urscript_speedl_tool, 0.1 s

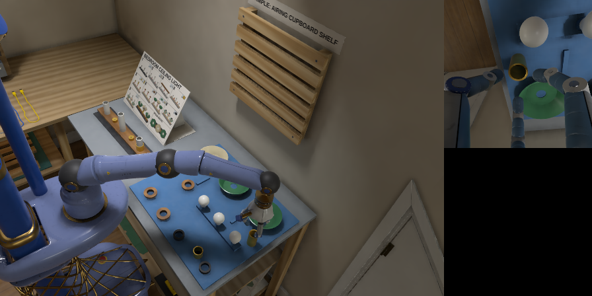R 216 1080 698, 0 100 -1, 0 1 100, 49, tips 0 -32 147, 28 16 147, -28 16 146. Base. Camera 1200, 6 70 71, 100 -8 0

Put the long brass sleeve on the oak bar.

speedl(in_tool([0.000, -0.002, 0.084, 0.00, 0.00, 0.00]), a=5)
rq_move(168)
set_thumb([0.000, 0.000, 0.000])
set_index([0.000, 0.000, 0.000])
set_middle([0.000, 0.000, 0.000])
set_base([0.000, 0.000, 0.00])
